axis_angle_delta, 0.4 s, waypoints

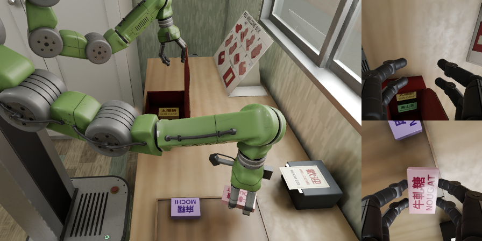R 631 -306 84, 0 0 -100, 34 94 0, 45, tips 18 -28 146, 18 33 146, -18 31 146, -18 -29 146. L 492 343 159, 22 -8 -97, 97 -3 22, 50, tips 19 33 147, 18 -33 147, -18 -33 147, -18 33 147. Base. Camera 454 -647 646, 5 76 -65, 100 -6 0

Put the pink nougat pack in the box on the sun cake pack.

right position: -11.2 9.3 2.8; rotation: 0.00 -0.02 1.00 8.4; gripper: 3.0; thumb: 0.0 0.8 -0.2; index: 0.0 -1.0 -0.2; middle: 0.0 -1.5 -0.3; ring: 0.0 1.3 -0.3
left position: -0.1 0.0 0.0; rotation: -0.28 -0.96 0.05 0.1; gripper: 5.1; thumb: 0.0 0.0 0.0; index: 0.0 0.0 0.0; middle: 0.0 0.0 0.0; ring: 0.0 0.0 0.0
base: 0.0 0.0 0.0
